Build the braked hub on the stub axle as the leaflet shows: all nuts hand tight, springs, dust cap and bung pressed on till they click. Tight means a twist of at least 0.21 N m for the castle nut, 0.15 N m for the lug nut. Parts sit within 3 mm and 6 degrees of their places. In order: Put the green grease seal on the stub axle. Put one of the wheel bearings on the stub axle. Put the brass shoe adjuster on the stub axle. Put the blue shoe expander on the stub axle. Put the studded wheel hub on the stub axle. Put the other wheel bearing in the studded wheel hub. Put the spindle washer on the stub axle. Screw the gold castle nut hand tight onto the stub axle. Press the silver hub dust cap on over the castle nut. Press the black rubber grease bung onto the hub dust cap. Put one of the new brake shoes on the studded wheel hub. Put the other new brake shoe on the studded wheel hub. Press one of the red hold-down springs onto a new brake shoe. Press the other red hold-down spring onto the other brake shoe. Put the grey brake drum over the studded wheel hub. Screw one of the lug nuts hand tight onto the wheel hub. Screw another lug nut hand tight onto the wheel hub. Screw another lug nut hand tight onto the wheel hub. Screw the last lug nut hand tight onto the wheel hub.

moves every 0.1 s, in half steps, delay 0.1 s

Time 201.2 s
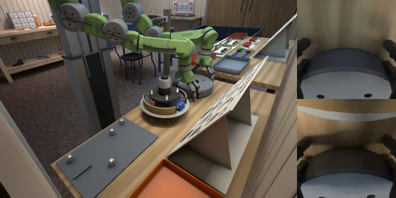C532 R542610436508599510422500563110t519437647i518563647m482572644r482427644e462527432 L575608476493599491577500436110t519563647i518437646m482430645r482569645e504545501

R516474522m500477505r500524505 L474486477495496506500m500517503r500482503
R516472522m500475505r500525505 L476484475m500519503r500481503
R518468522m500474504r500527505 L476480475m500520503r500480503
R518464522m500472504r500529505 L476478475m500522503r500479503
R518460524m500471504r500531505 L476476475m500523504r500477504
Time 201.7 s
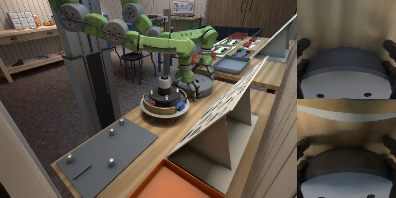C532 R542609436507599510422499563110t519437647i518563647m482571645r482427644e462527432 L575607476493599492577500436110t519563647i518437646m482430645r482569645e503545501

R520456524m500469504r500533505 L478474476m500525504r500476504
R520454524m500468504r500535504 L478472476m500527504r500475503
R522456522m500466504r500537504 L478476476m500528504r500474503
R522462522m500465504r500538504 Lm500530504r500473503
Rm500463504r500540504 L477486473m500531503r500472503
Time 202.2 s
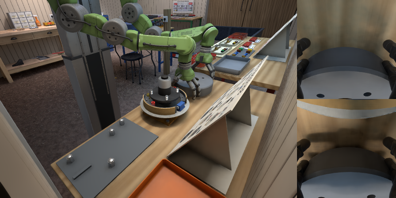C532 R542607436507599510422499563110t519437647i518563647m482571644r482428644e461526432 L575604476493599492577500436110t519563647i518437646m482429645r482569645e503544501

Rm500462503r500542503 Lm500533503r500471503
Rm500460503r500543503 Lm500534503r500470503
Rm500459503r500544503 Lm500535503r500469503
Rm500457503r500545503 Lm500537503r500468503
Rm500456503r500546503 Lm500538503r500467503
Rm500455502r500548502 Lm500539502r500465502
R522454524r500549502 L477476473m500540502r500464502
R520434522m500454502r500550502 L477456473m500541502r500463502
R518412518m500453502r500551502 L473432469m500542502r500462502
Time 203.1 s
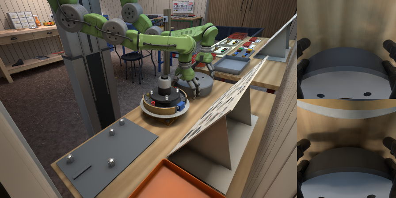C532 R542605436507599510422499563110t519437647i518563647m482571645r482428644e461526432 L575603476493599492577500436110t519563647i518437646m482430645r482569645e503544501

R511400513m500452502 L467420464m500543502r500461502
R503392508501502494500m500451502 L462414458493498505500m500544502r500460502
R498392504m500450502 L459412452493500505500m500545502r500459502
R494394501500504496500 L457414447493500507500
R492396499500504496500 L455416445493500507500m500546502r500458502
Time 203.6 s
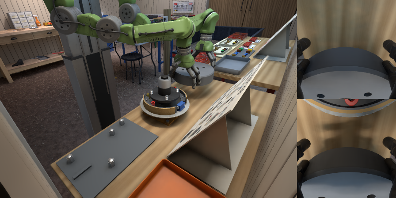C532 R539587432508599509423500563110t519437647i518563647m482571644r482429644e456524431 L572585473494599492577500436110t519563647i518437646m482431645r482569645e503541500

R492398497500504496500 L455418445493502507500m500547502r500457502
R488400495500504496500 L454418443491502507500m500548501
R485402492500504496500 L448422440m500548501r500455502
R479408488502504496500 L442426436493502507500
R472418483502506496500 L437432429r500454501
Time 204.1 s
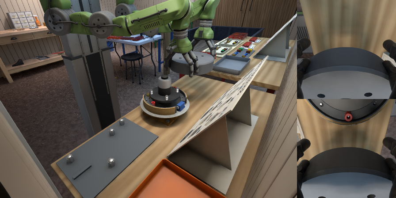C532 R532569425508599508424501565110t519437647i518563647m482571644r482429644e451519429 L566568465493599491575499434110t519563647i518437646m482432645r482569645e502532497

R466428476 L432440423493502505500r500453501
R461440472500506496500 L428454420491502505500r500452501
R459450470 L426466416491502507500
R457460467500506498500e481500490 L424474416493502507500r500451501
R459468466e481510488 L422480416493502507500
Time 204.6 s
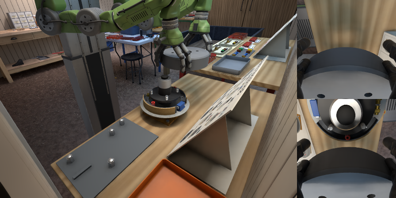C532 R520559412508599507426501567110t519437647i518563647m482571644r482429645e442515425 L555559451492599490573499432110t519563647i518437646m482432645r482569645e497523494

R459474466502504496500e479512488 L422482416
R457476465502504496500 L420482415493502505500
R455478467502506496500e479512490 L420484417493502505500e480478478
R455484467e481516490 L420492419e480476480
R461498468 L421502424e484490480
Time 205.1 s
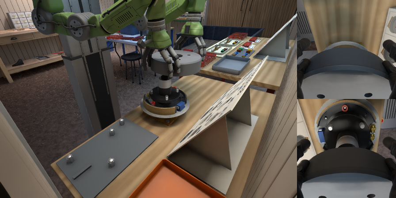C532 R506559397507600506428501569110t519437647i518563647m482571645r482429645e434519422 L542559435492599490572499430110t519563647i518437646m482432645r482569645e492523490

R467514472 L427516430
R478522484 L438524439
R490522497 L451524453r500452501
R499518506 L459518466
R505510515e496506502 L465512472493498505500
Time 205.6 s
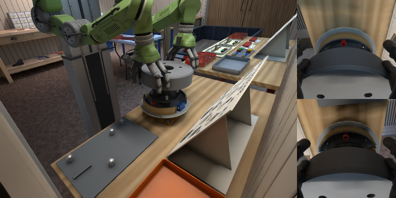C532 R496567386507600506428501569110t519437647i518563647m482571645r482429645e428524421 L533568424491599490571499430110t519563647i518437646m482432645r482569645e489526487

R508500519 L468502477
hold
hold
R516480524
hold
R514486524505502490500 L476480481498498502500
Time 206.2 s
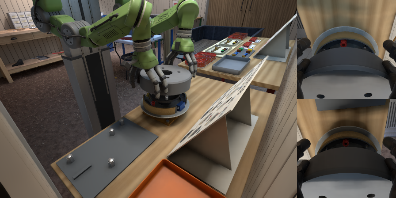C532 R495571385506600506428501569110t519437647i518563647m482571645r482429645e426526421 L531572423491599490571499430110t519563647i518437646m482431645r482569645e488529487

R514494524509502487500 L474478481502500498500
R511502525511502487500 L474484481502500498500
R514506524509502489500 L474496483500498500500
R516512524 L474510483
R518516524 L476518483
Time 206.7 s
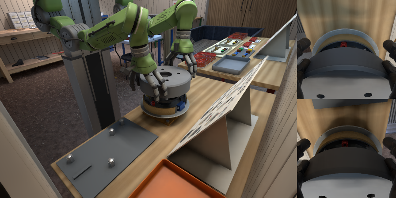C532 R495575385511599510429501570110t519437647i518563647m482571645r482429645e424529421 L531573422495600494570499429110t519563647i518437646m482432645r482569645e487529486

R518516524 L478520482
R518516522 L476520481
R518512522 L476516483
R516510524 L476514483
R516502524 L476508481
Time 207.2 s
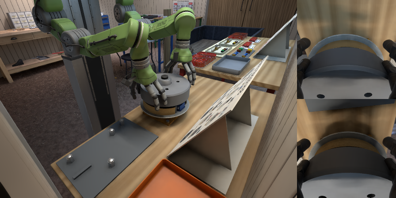C532 R495585385511599510429500570110t519437647i518563647m482571645r482429645e423533422 L531583423495600494571500429110t519563647i518437646m482432645r482569645e487533487

R518498522 L476502481
R518490522 L478492482
L478486482
hold
hold
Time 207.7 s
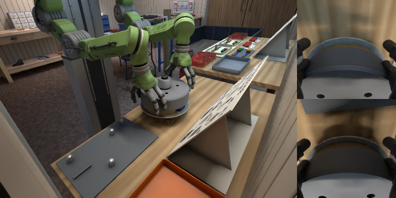C532 R494589385511599510429501570110t519437647i518563647m482571645r482429645e423535422 L531587422495600494570499429110t519563647i518437646m482431645r482569645e486535487

R520482522502500496500 L478488484495496506500
R520484522 L478492484495496508500
R520488522 L478496484
R520492522 L478500484
R520494522 L478502484
R518496522 L478508482
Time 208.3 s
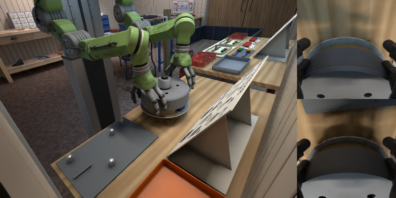C532 R495589385511599510429501570110t519437647i518563647m482571645r482429644e423535422 L531587423494600492571499429110t519563647i518437646m482431645r482569645e487535487

R518500522 L478512482
R518504522 L476516483
R518510522 L475522485
R518512522504500500500 L475528485
R518514522 L475532485
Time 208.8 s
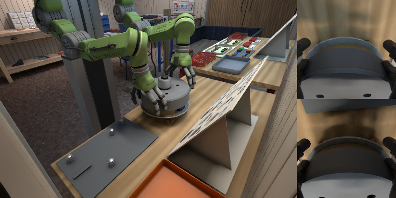C532 R495590385513599509429503570110t519437647i518563647m482571644r482429644e423536422 L532587422495599491570497429110t519563647i518437646m482430645r482568645e487535487

R520508520 L476520479
R518486522 L478490480
R513488526
R516490524 L474492483
hold
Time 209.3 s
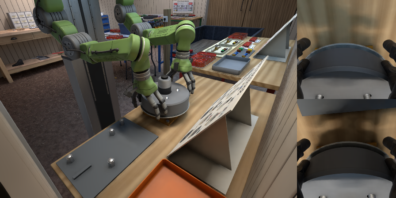C532 R495595385511599510428501570110t519437647i518563647m482572644r482429645e423537422 L531593423493600493571500429110t519563647i518437646m482430645r482567646e487537487

hold
R509492515502500496500t500502500i500495500m500483505r500517505 L485494492496500504500
R499494506t500508500i500489500m500491503r500508503 L494496499495502506500
R490492497500500496500t500508500i500488500m500494502r500506502 L501494508498502504500
R481490490t500507500i500489500m500495502r500505502 L508494517
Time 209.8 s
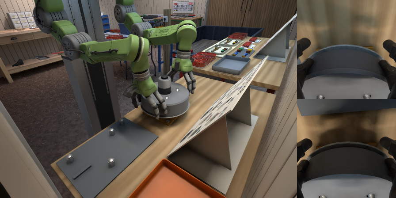C532 R494595385512599511428501569098t519442647i518556647m482572645r482428645e423537422 L533593424491599492570501429110t519563647i518437646m482441647r482561647e487537487

R458484494t500504500i500488500r500505502 L517496528498498502500m500531498
R434484501500498500500i500488500 L528496539498496502500m500516499r500483499
R413484509498488502500t500502500i500488500 L542500559498494502500m500486502r500503501
R402490514494472503500t500503500i500488500 L555500574498494504500m500468501r500530501
R408508517489446509500t500504500i500488500 L558502580496494504500m500466499r500535499
